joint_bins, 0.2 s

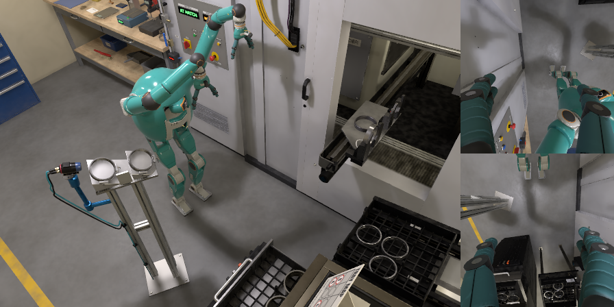R joints 135 34 -61 69 113 -116 -16, 433 15 1245, 2 0 -100, 0 100 0, 126, tips 0 -75 146, 12 74 147, -12 74 147. L joints 24 143 15 77 -38 115 -79, 328 399 1315, 2 0 -100, 0 -100 0, 126, tips 0 75 145, 12 -74 147, -12 -74 147. Torso joints 445. Base. Camera 1673 -834 2363, -55 43 -72, 68 73 -9

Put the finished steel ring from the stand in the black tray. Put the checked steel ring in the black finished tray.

112 121 129 117 122 128 118 255 128 128 128 128 128 128 128 128 128 96 132 135 121 130 122 122 255 128 128 128 128 128 128 128 128 128 142 128 128 128
